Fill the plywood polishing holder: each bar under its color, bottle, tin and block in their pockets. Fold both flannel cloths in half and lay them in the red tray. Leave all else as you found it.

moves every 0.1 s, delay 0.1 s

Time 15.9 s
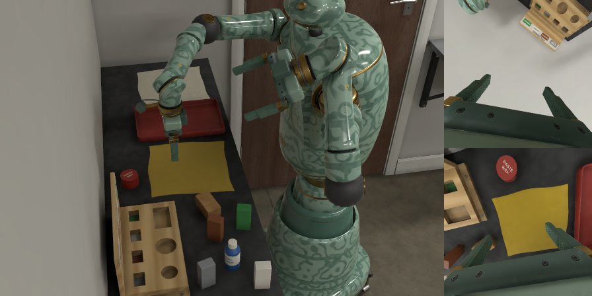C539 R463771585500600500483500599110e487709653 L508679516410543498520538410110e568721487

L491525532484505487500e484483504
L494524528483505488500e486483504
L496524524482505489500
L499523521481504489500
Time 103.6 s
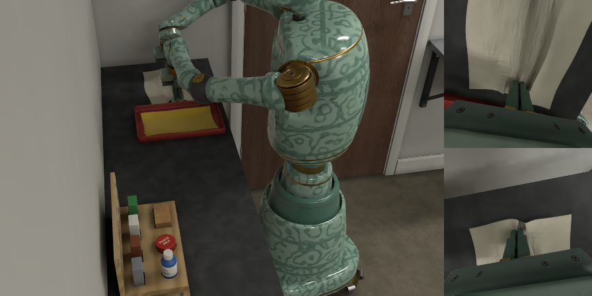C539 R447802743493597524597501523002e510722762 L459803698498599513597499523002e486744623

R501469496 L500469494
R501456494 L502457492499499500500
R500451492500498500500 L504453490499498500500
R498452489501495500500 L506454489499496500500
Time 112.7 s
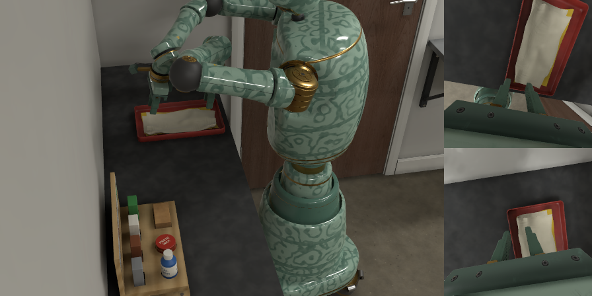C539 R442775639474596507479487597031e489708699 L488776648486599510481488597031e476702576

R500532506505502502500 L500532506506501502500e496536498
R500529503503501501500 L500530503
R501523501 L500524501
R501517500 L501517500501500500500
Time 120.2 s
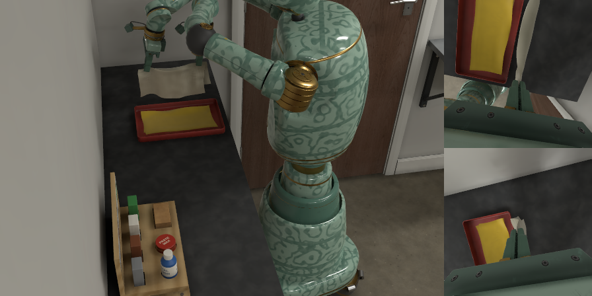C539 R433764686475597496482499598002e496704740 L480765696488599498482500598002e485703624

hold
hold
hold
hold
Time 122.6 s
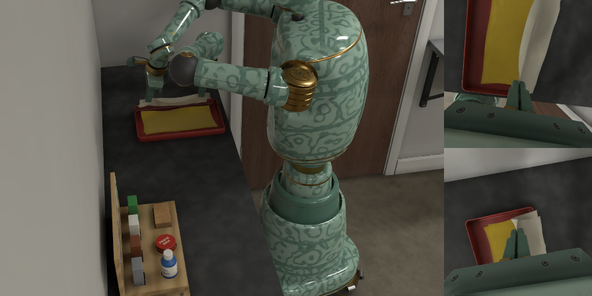C539 R436783663473596511482484597002e489710717 L482783671485598514482484597002e474711597

R505516475506499502500 L505517475506500501500
R504516477505500501500 L504516477506500501500
R504515478505500501500 L504515479505500501500
R504514479506500501500 L504515480505500501500
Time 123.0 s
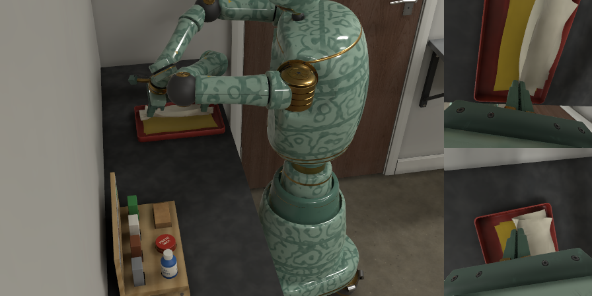C539 R438790652472594519482475595002e488714702 L484791661484596523482474595002e473718582

R504513481506500502500 L504514481506500501500
R504512483505500502500 L504512483505500501500
R503509486504500501500 L504510486504500500500
R502504493 L503506493502500500500
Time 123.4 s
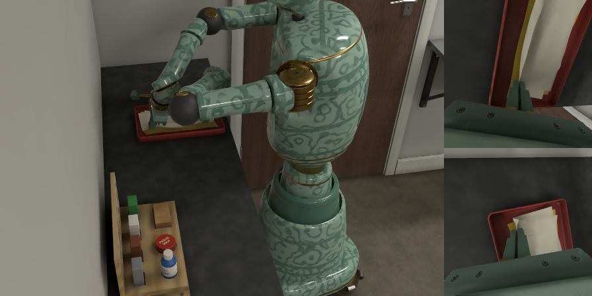C539 R439796644470591527483467593002e489719688 L486797653482594530483467593002e475726570

R501501498
L500500500
hold
hold
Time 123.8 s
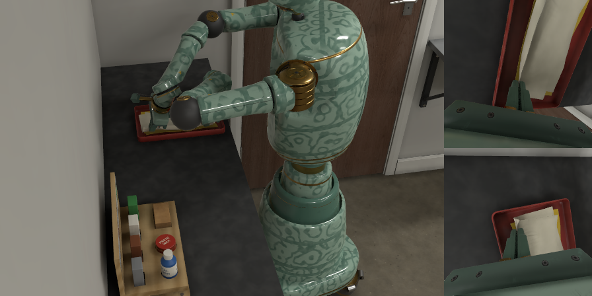C539 R439797643470591528483466593002e490721685 L486798652482593531483466592002e476728567

R501500500500500500514 L501499500500500500514
hold
hold
hold
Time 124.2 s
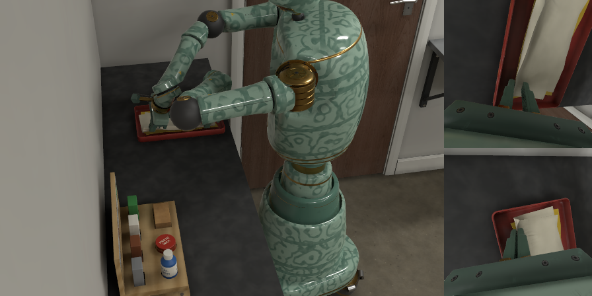C539 R440797643470591528483466593002e490721685 L486798652482593531483466592016e476728567

L500500500
R500499500
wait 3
R501498497 L501498497
R502495491 L502495491
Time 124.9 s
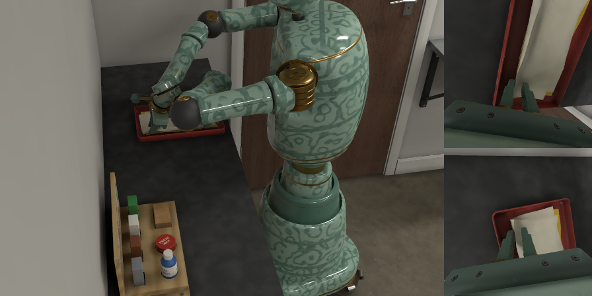C539 R439797643470591528483466593016e490721685 L486798652482593531483466592016e476728567

R502488488 L503488488
R503480489500500500505e502491495 L502480489500500500505
R502472493499499500500e500486501 L502472493499500500500
R501466496496499499513 L501466496496500499513
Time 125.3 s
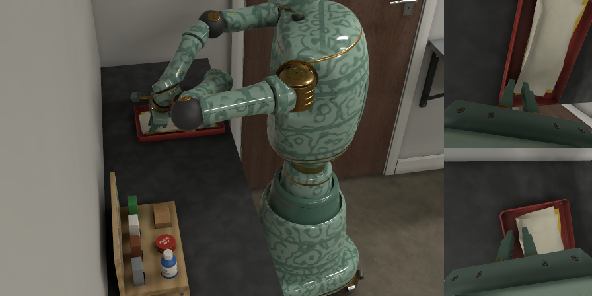C539 R440792638470591528483466593021e491719682 L487793647482593531483466592020e477724562

R501464496491498497500 L501463497491499498500
R501464496487497496511 L501463496486498497512
R501465497484496496500 L501465496483498497500
R501467497484496496505 L501466497483498497505
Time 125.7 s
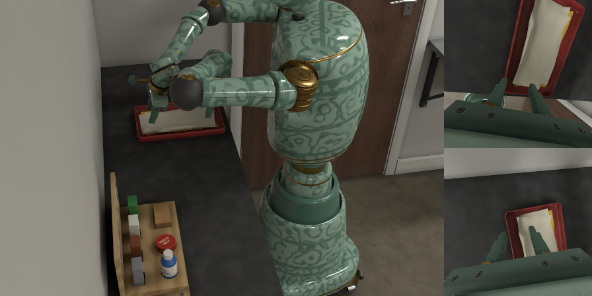C539 R441777636472595516479478595045e490710690 L487777645484597519481478596045e477707566

R501473497487497496500 L501472497487498497500
R501481497491498497500 L501480498491499497500
R501489497495499499500 L500489498494499498500
L500495499
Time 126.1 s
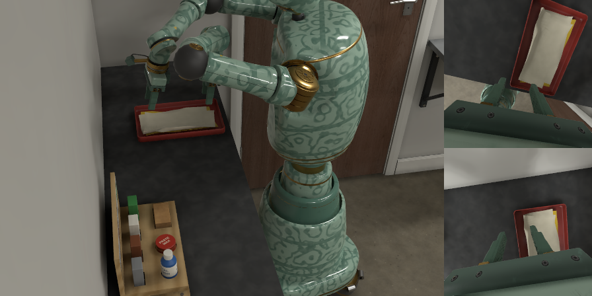C539 R441765635477597495474498596050e489706700 L488766644489599500478498598050e480691575

hold
hold
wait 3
R501500501
hold
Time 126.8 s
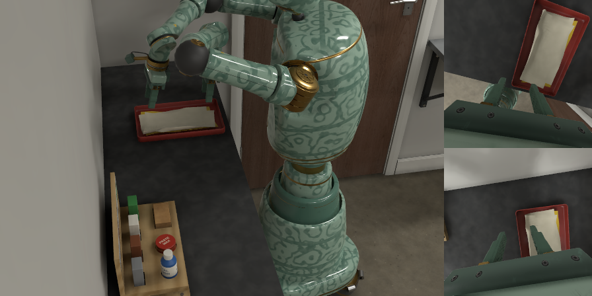C539 R441764635477597494473500596050e489705701 L487764644489599497478500597050e480690576

R500500500
hold
hold
L500504505500500500496
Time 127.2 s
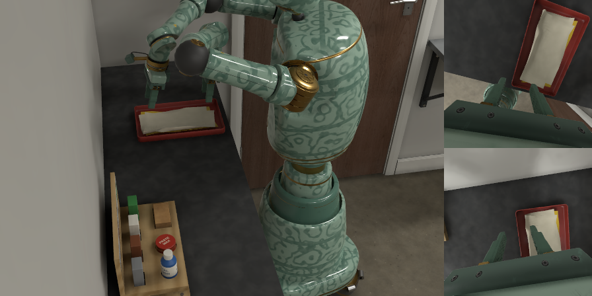C539 R441764635477597494473500596050e489706701 L487764644489599497478500597050e480690576

L500510512500501500487
L500517519500501499500e491518519
L500523525501501498490e490522525
L500527529501501498500e492522528
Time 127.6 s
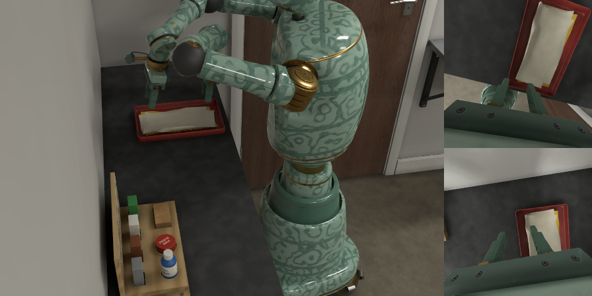C539 R441764635477597494473500596050e489705701 L487770650491600497479500598027e478694581

L499528532501502498491
L499528532501502498500
L500526529501501498500
L500516517e502505519
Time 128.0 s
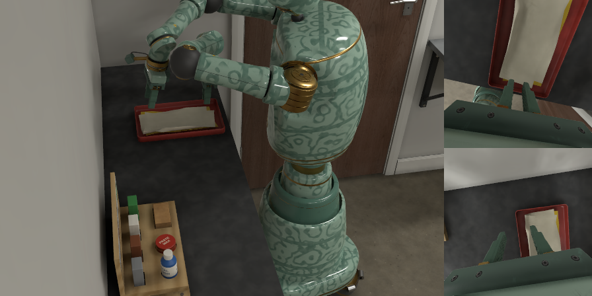C539 R441764635477597494473500596050e489706701 L487783663494600498481501598018e475704595

L500505506e506484512
Le508474508
L500502501501500500494e508479510
L499513508500500499500e504496513
